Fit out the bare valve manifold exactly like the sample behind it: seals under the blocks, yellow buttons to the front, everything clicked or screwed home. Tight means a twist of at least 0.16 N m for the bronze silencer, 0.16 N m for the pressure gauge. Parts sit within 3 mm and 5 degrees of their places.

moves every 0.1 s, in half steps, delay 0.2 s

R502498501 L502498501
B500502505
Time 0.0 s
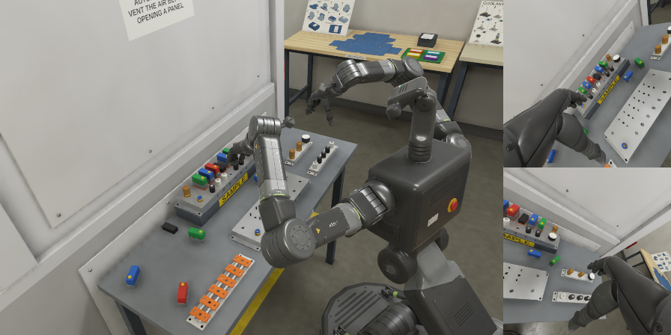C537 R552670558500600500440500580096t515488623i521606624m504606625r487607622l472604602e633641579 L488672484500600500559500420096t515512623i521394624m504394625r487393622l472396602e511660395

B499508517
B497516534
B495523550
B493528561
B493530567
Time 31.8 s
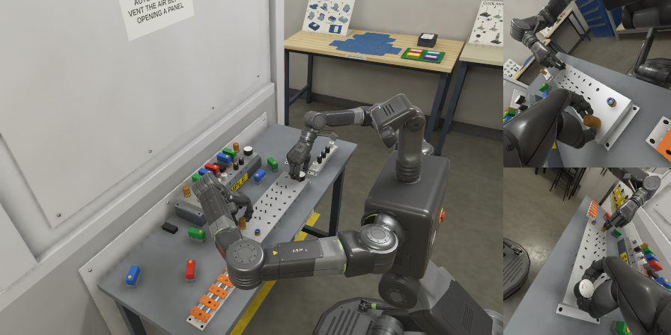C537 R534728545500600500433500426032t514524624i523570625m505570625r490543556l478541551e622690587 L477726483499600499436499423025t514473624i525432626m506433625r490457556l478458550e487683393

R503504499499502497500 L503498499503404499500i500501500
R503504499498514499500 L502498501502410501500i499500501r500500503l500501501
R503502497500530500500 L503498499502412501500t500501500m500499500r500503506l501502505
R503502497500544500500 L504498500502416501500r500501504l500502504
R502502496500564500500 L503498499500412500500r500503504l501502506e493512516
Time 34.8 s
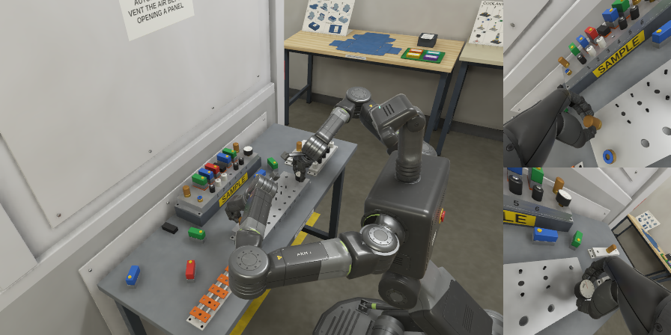C537 R534728544500600500463500593038t515521624i524573626m505574625r490543556l478541551e598667580 L477726483500600499572500430017t515470624i524437625m506438624r490458556l478458551e489678385

R503498499502410501500m501500500r500499502l500499503e594516525 L501498498503592499500t501477491i498514495m499511495
R503498499499412502500r500498506 L501498498501590498500
R502496501497410501500r500499504l501497504 L501498498501590498500t501478492e491510524
R502498501498410499500r500499503l501499504 L501498498501590498500t501477491
R502498501500412500500r501498504 L501498498500590500500
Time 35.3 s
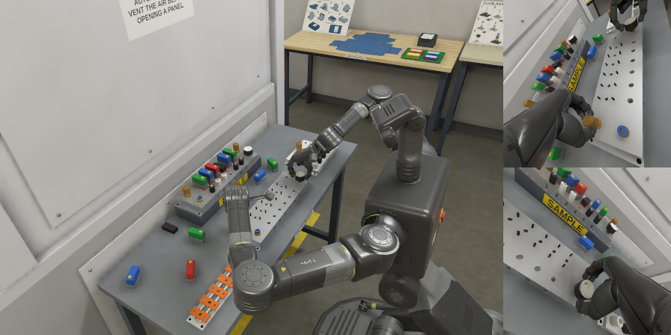C537 R534728544500600501407500537042t515518624i524575626m506575625r490541560l478540554e620671586 L477726483499600499499499400016t515469623i524437625m505438624r490457556l478458551e489681384

R502498501499418502500l501500503 L501498498500586500500e484512559
R502496501499418502500r500499503l500500502 L501498498500584500500t501481493i498512496m501509496
R500496500500418500500l500500502 L501498498500582500500t500484495i498511497m501508497
R498496499500416500500r500501501e479530503 L501498498500584500500t500486495i499510497m500507497
R500500500500412500500r500501501e463548503 L501498498500584500500
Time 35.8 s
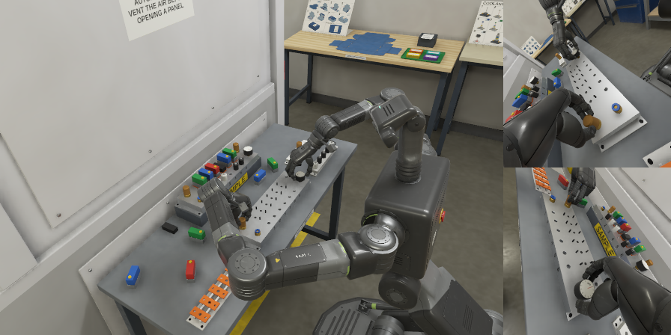C537 R534728545500600501407500464042t515518624i524575626m506575625r490539564l479539558e627675586 L477727483499600500431499428017t515469624i524438625m506438624r490457556l478458551e486684398

R502500501500400500500r500501501 L501498498500588500500t500486496
R501498498500388500500 L501498498500578500500i498509497e500492581
R499496497500382500500 L501498498500548500500t501482495i498510497m500508497
R500498496501382498500t500503500i500495500m500496500 Lt501479492i497511496m500509496
R500498496501388498500t500504500i500494500m500495500 L501498498499502502500t501478492i498512496
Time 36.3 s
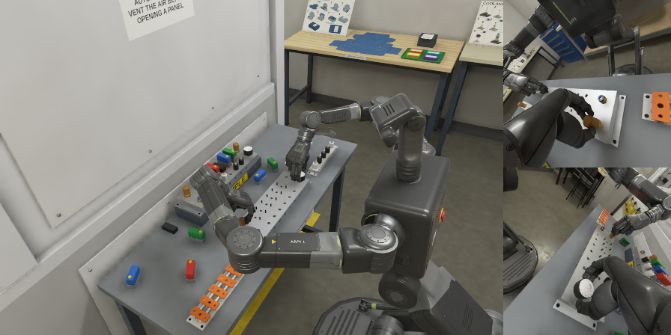C537 R534728545499600501465500406042t515518624i524575626m506575625r490540566l478539559e612683586 L477727483500600501401500489017t515470624i524438625m505438624r490457556l478458551e485684416

R502498496501406498500t500504500 Lt501485495i498509497m500507497
R501498498503446499500t500501500i500498500m500499500
R502498501503480499500t501513498i499493498m500495498r500500499l501500499
R502498501t502524494i499488497m500490497r500500497l501500497
Rt502530491i498484496m499487495
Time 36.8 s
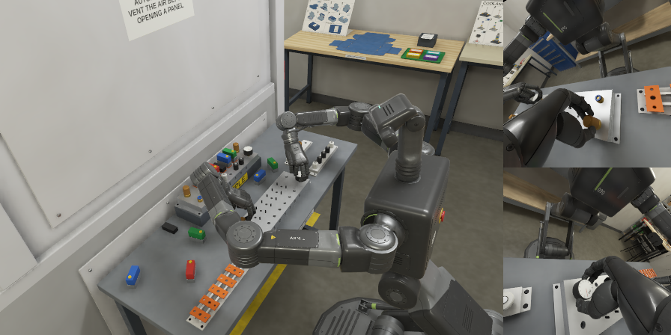C537 R534728545499600500537500407036t515520624i524571626m506571625r490540566l478539559e596685581 L477727483500600500400500493017t515470624i524438625m505438624r490457556l478458551e485684417

Rt502527492i498485496r500500497
Ri498485496r500500497l500500498
R503498499502502501500t502522494i499487497m500489497l501500498 Lt501486496m500506498
R503498499502528501500t501519496i499489498m501492498r500500497l501501498e520496509 Lt500494498i499504499m500503499
R503498499500566500500t501516496i499490498m501493498r500500497l500501498 Lt500501500i500499500m500499500
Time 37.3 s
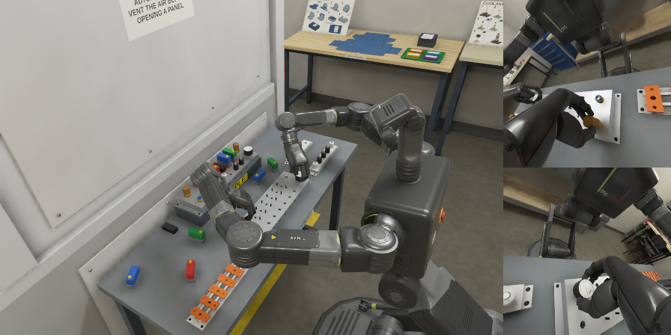C537 R534728545500600500537501407032t515523624i524570625m505569625r490540561l479539555e596685581 L477727483500600500400500492017t515470624i524438625m505438624r490457556l478458551e485684417

R504498502499598502500t501513497i499492498m500494498l500500498e585496526 L501498498500478500500t500501500i500499500
R504498502499612502500t502510498i499494499m500496499r500501497l500500498 L501498498500442500500t500502500i500498500m500498500
R504498500499616502500t502507499i499495499m500497499l500501498 L502498496500412500500t500502500i500498500m500498500
R503500499499616502500m500495499e594486510 L502498496500396500500t500503500i500498500m500498500e505498399
R503498499499608502500t503508499i499494499r499501499 L501496498502396501500t500501500m500498500
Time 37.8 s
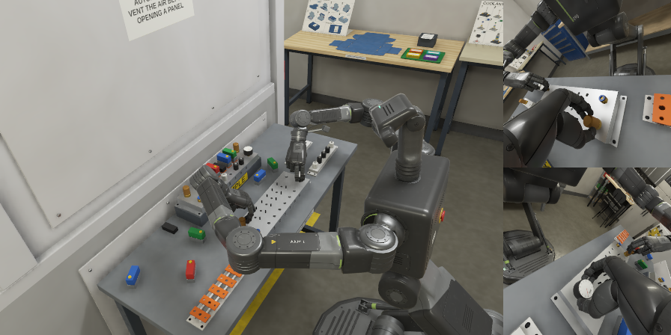C537 R534728545500600501461501408033t514522624i524570626m507571625r491541557l479540552e615684586 L477727483500600500409499459022t514472624i524435625m505435625r490457556l478458551e485685407

R503498499499598502500t503510499i499493499r499502499l500501499 L503496499502402501500m500499500
R503500499499590502500t503511498m500494498 L503498499502408501500i500499500
R503500499499588502500 L503498499503412499500e518474438
R503500497499588502500t503508498i499494498m500496499 L503498499503412499500t500501500i500499500r500502503l500500503
R503500497500588500500t503506499i499495499m500497500 L503496499502412501500m501499501r500502506l500501504
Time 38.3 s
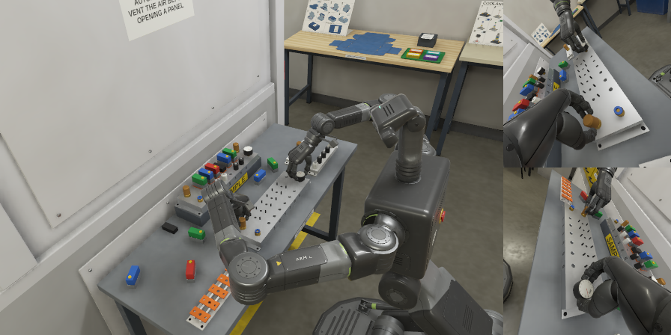C537 R534728545500600500405500469033t514522624i524570626m507570625r490543556l478542551e627680587 L477727483499600499469499405025t514473624i524433625m505433625r490457556l478458551e488682387

R503500497500588500500m499496499r500500501l500499501 L503498499500414500500t501501501r500501504l501502506
R503498497500588500500t504509498i498493498m499494498 L503496499500414500500i500499500r500500502l501501503
R502498496502588501500t504514498i498490498m500492498 L503498499500414500500r500500502e498496505
R502500496502592501500t504514497m500492498l501500500 L504498500502408501500l500500502e490518522
R502498496500598500500t503517496i499489497m500491497r500501499 L502498501502402501500r500500502
